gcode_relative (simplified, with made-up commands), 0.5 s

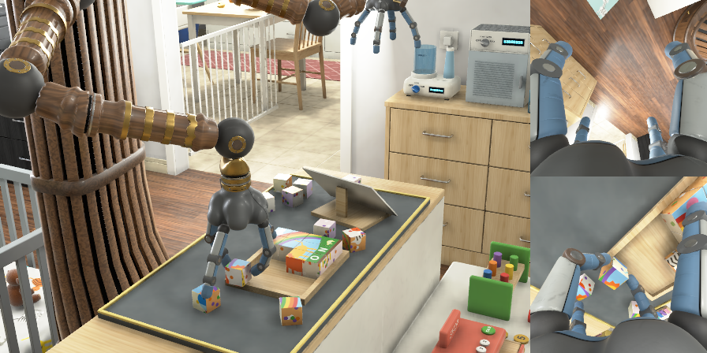R 578 -436 60, 0 2 -100, 99 -11 -1, 46, tips 0 -33 179, 134 0 167, 1 32 179, -132 0 168. L 574 755 290, 0 0 -100, 0 -100 0, 195, tips 0 110 179, 110 0 179, 0 -110 179, -110 0 179. Base. Camera 1180 -1656 801, -38 85 -37, 92 39 -4

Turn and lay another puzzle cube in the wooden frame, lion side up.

T1 G91 G1 X-1.6 Y-11.4 Z8.7 A-1.2 B0.1 C0.0 S30.9
T1 M100 (thumb) 0.0 5.7 0.0
T1 M100 (index) 11.9 0.0 -10.2
T1 M100 (middle) -1.0 -6.0 0.1
T1 M100 (ring) -14.1 0.0 -11.1
